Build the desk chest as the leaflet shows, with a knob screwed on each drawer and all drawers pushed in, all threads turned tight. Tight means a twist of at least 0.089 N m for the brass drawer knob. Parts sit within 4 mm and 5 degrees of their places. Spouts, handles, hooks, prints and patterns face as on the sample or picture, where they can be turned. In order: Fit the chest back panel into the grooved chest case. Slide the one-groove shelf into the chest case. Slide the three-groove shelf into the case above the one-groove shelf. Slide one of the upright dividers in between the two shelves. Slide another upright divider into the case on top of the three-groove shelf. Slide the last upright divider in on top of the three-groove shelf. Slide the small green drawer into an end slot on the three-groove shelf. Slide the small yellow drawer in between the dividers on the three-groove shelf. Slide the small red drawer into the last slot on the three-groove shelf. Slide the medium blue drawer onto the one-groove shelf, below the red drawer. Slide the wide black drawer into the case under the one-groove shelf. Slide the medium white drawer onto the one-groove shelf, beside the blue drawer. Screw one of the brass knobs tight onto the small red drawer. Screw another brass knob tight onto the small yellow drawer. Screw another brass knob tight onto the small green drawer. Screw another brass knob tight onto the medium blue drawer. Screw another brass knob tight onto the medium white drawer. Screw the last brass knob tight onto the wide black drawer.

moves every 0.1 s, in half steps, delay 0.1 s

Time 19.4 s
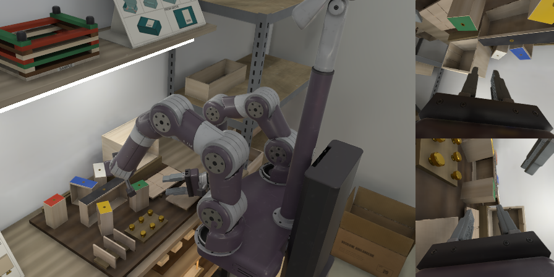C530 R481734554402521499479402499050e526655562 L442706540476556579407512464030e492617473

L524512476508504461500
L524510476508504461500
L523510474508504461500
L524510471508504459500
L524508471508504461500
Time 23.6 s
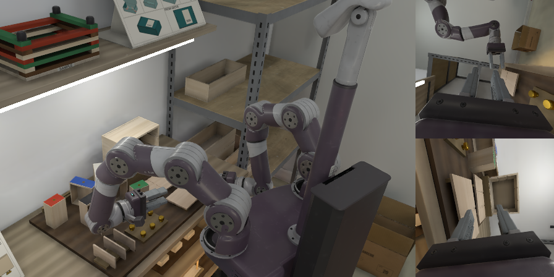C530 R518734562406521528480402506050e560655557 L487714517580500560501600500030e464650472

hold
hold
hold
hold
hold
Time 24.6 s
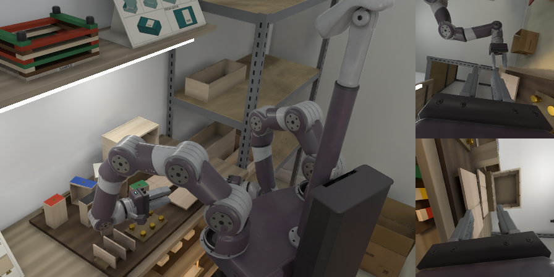C530 R521739562407521531480402506050e565659556 L489714517581500558501600500030e465650475

R507524496500502500500 L503498500
R506512497
hold
hold
hold
R494502506
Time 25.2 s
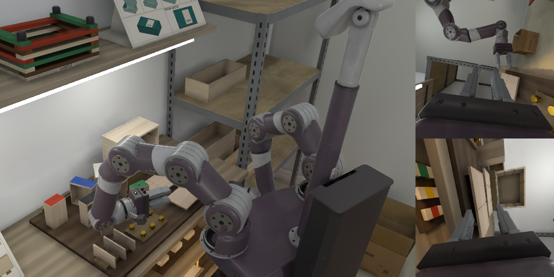C530 R522744562407521532480402506050e565666557 L489714518582500558501600500030e465650475

R484508512500500503500
R474512517
R471510519
R473506515
R476502509
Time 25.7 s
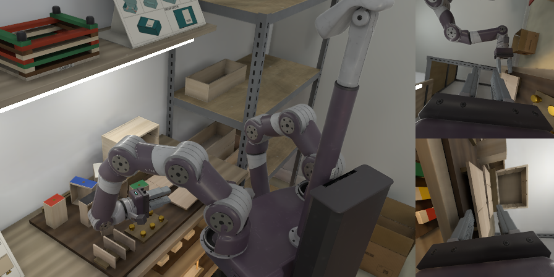C530 R516746565407520531481402507050e563667556 L489714518581500558501600500030e465650475

R477498508
R481498507
R490498504
hold
hold
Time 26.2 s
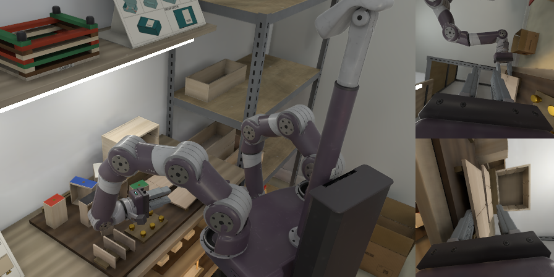C530 R511746567407520532481402507050e560667555 L489714518582500558501600500030e465650475

R501498499500500500460
R501498499500500500460
R501498499501500501462
hold
hold
R503498500
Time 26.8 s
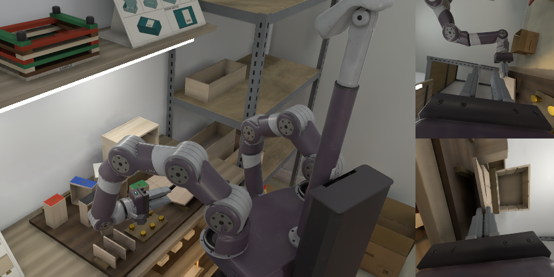C530 R511746567407520532481402506007e560667555 L489714518582500558501600500030e465650475

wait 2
R503482500
R503464497500498500500
R503450483501486501500
R503446466503474503500
R505448459503466503500
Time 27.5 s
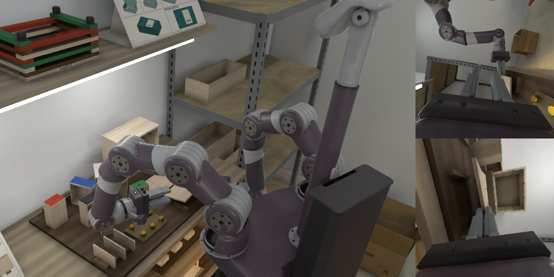C530 R512740566406520528481402505007e561661555 L489714518582500558501600500030e465650475

R505452456503460503500
R505458456501458504500
R505462456501458507500
R506464458498458507500
R508466459498458507500
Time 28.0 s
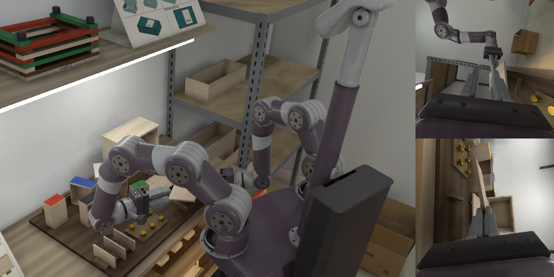C530 R513729555402517497483402497007e568651560 L489714518582500558501600500030e465650475

R508468462497458506500
R508470465496458507500
R508470468494460508500
R506472469494460508500
R508474470494460508500
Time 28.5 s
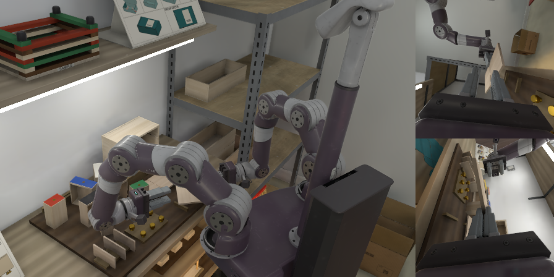C530 R514721546408512461490401495007e572647563 L489714518581500558501600500030e465650475

R509476472493460510500
R508476473491462508500
R507478476491464508500
R507482482494472506500
R507488487496482504500
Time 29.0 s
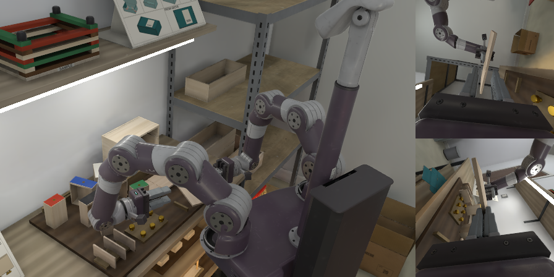C530 R515715539427503432498400499007e568648564 L489714518581500558501600500030e465650475

R504492493497490503500
hold
hold
L514498506501500501492
L527496513500500503500
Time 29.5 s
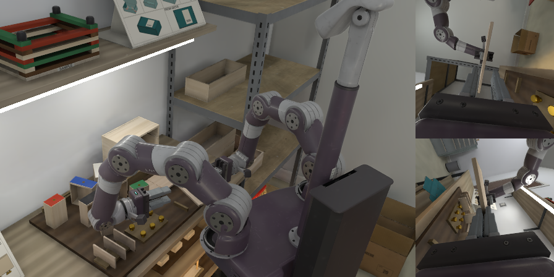C530 R516714537433500426500400501007e567649564 L489714518581500558501600500030e465650475

L543496528
L555496536497498503500
L555496536
L545496529
L534498520
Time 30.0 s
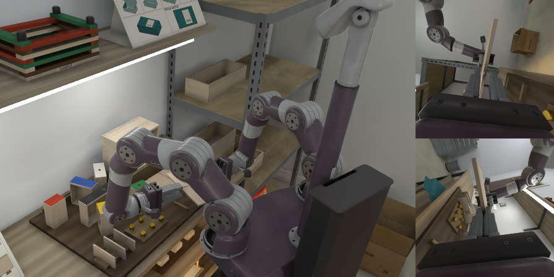C530 R516714537433500426500400501007e567649564 L499714525581502558499600499022e470646481

L525500515
L514500509
hold
L501498499
L501498499500500500478
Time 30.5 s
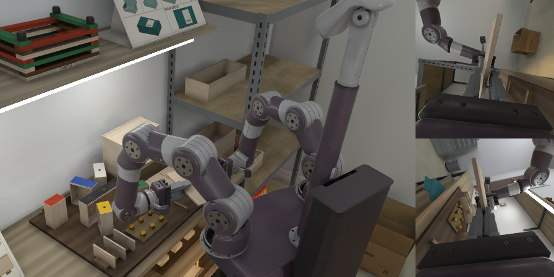C530 R516714537433500426500400501007e567649564 L504714529581502559499600498022e473646485

hold
hold
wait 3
R501500499500500500533
R504500501
R512498513
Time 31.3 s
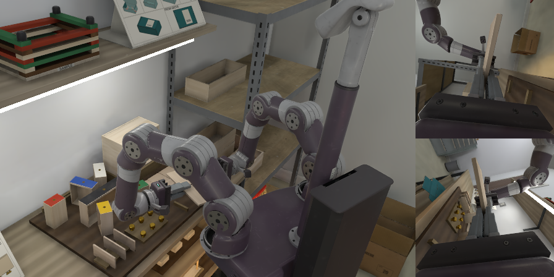C530 R516714537433499426500400501015e567649565 L504714529581502559499600498010e473646485

R524492524501504501500
R533472537501512501500
R536446543500522500500 L503498500
R529426542500532500500 L497498514501494501500
R518420539501536499460 L490498530501486504500
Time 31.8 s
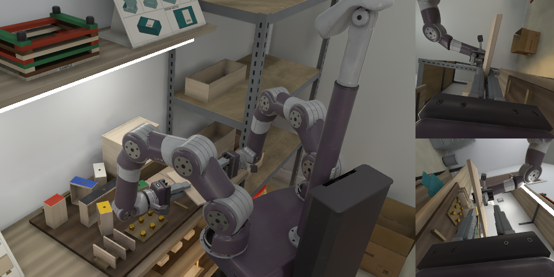C530 R522709545427500432500400500040e575644567 L504714529581502558499600498010e473646485

R492442541504538496500 L485498542500476506500
R467470549506538494500 L482500551498468510500
R448490556507536493500 L482502551497462514500
R441498563509536492500 L485502545495462515500
R434500567507538490500 L488500542495462515500
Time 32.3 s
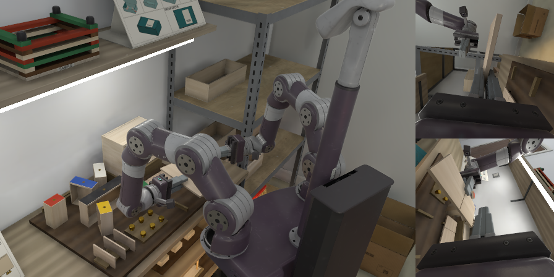C530 R518697557409505459496400497000e581629561 L500714540566507575492600497010e476643486

R431500569504540490500 L488500539497462514500
R425498575504540490500 L489498541498460513500
R421496579504540490500 L489498541498460513500
R418498582502540490500 L491500542501460513500
R418498585500540492500 L492500544505460511500
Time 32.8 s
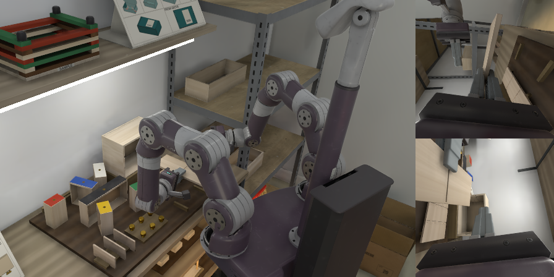C530 R499696576401514492487401495000e574626556 L497714551536516592483598490010e484637490

R419500583499540490500 L495498541508458509500
R421502582496542490500 L496498540508458506500
R422504581495542489500 L497500537511460503500
R425506578495540489500 L498504535513460502500
R429510574493538487500 L497506534514460497500
